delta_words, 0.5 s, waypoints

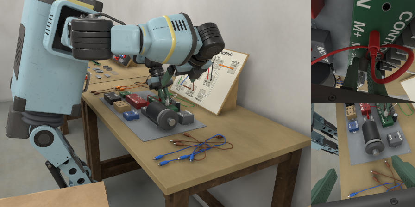R 76 263 916, -32 72 62, 89 1 46, 100. L 49 470 1281, 28 81 -52, 88 -1 47, 16. Base. Camera 518, 0 35 94, 100 0 0

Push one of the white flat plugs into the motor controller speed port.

R right 2 cw 1 L right 1 up 5 near 1 tipaway 1 tipleft 1 close 15 B500500500
